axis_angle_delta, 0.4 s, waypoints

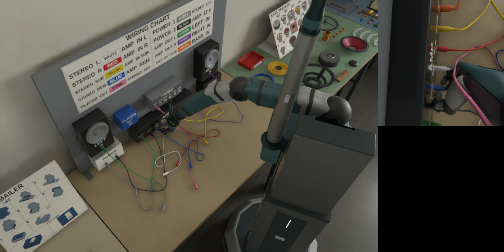R 63 740 46, -29 82 -49, 39 -37 -85, 13, tips 18 28 107, 17 67 108, 6 44 71. Base. Camera -839 200 1326, 59 24 -77, 37 -93 0

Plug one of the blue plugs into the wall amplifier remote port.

position: 0.3 -0.9 0.7; gripper: 0.6; thumb: 0.0 0.6 -0.2; index: 0.1 -0.5 -0.2; middle: 0.0 -0.1 0.1
base: 0.0 0.0 0.0
